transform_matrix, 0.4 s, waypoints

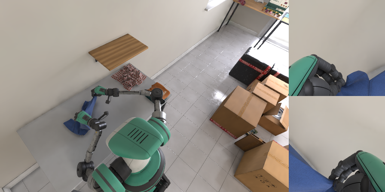R 690 -136 145, 47 26 -84, 74 40 54, 0, tips 13 49 120, 25 54 125, 4 58 126, -13 50 122, -28 52 109. L 546 73 224, 57 15 -81, -78 -19 -59, 0, tips 17 -53 119, 25 -55 125, 4 -55 124, -13 -51 122, -27 -52 109. Base. Camera -54 214 1225, 33 -50 -80, -73 -67 11
right matrix: -0.476 0.741 0.473 0.690 0.879 0.398 0.262 -0.136 0.006 0.541 -0.841 0.145; gripper: 0.000; thumb: 0.013 0.049 0.120; index: 0.025 0.054 0.125; middle: 0.004 0.058 0.126; ring: -0.013 0.050 0.122; little: -0.028 0.052 0.109
left matrix: 0.244 -0.784 0.571 0.546 -0.970 -0.192 0.149 0.073 -0.007 -0.590 -0.807 0.224; gripper: 0.000; thumb: 0.017 -0.053 0.119; index: 0.025 -0.055 0.125; middle: 0.004 -0.055 0.124; ring: -0.013 -0.051 0.122; little: -0.027 -0.052 0.109
base: 0.000 0.000 0.000

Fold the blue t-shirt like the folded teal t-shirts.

right matrix: -0.456 0.757 0.469 0.697 0.890 0.382 0.248 -0.166 0.009 0.531 -0.848 0.138; thumb: 0.019 0.071 0.108; index: 0.020 0.038 0.117; middle: 0.004 0.048 0.120; ring: -0.013 0.051 0.122
left matrix: 0.197 -0.792 0.577 0.551 -0.980 -0.154 0.122 0.042 -0.008 -0.590 -0.807 0.215; thumb: 0.020 -0.070 0.109; index: 0.020 -0.038 0.117; middle: 0.004 -0.047 0.121
